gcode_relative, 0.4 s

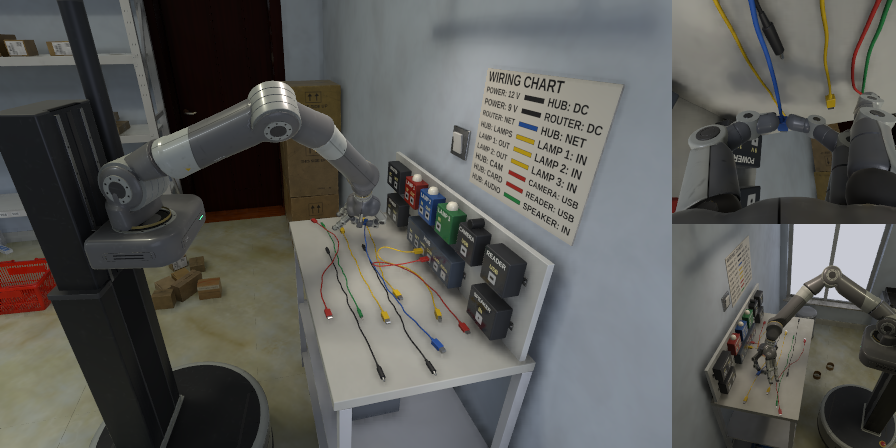R 661 333 64, 11 51 -86, -96 28 5, 8, tips 0 -18 159, 30 104 173, 0 13 161, -30 102 174. Camera 507 -860 671, 4 89 -45, 100 -4 -1

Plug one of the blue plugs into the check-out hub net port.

G91 G1 X11.2 Y-23.9 Z18.1 A4.9 B-1.8 C-12.4 S0.0
M100 (thumb) 0.0 1.9 -1.6
M100 (index) 0.0 1.3 -1.0
M100 (middle) 0.0 -2.2 -1.9
